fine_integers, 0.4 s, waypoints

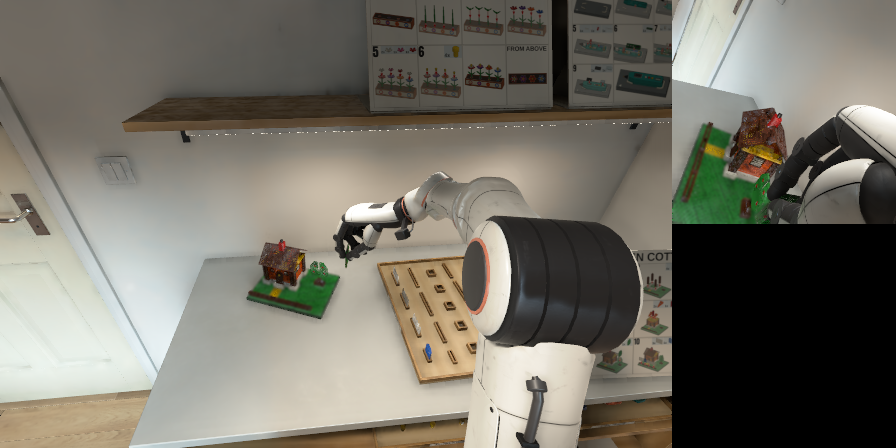R 676 48 182, 9 21 -97, 63 74 22, 0, tips 24 71 172, 32 88 176, 8 45 143, -13 47 96, -28 49 86. Base. Camera 31 148 705, 84 -7 -54, -9 -100 0
67570,4821,18224,10653,29212,3615,0,2437,7061,17225,3162,8796,17641,761,4530,14262,-1303,4680,9561,-2803,4888,8576,0,0,0

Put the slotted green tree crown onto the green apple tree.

71946,11621,20193,11700,28597,3537,0,1530,8345,16556,3060,7828,17302,775,3990,13575,-1337,4703,9540,-2705,4917,8558,0,-8,0
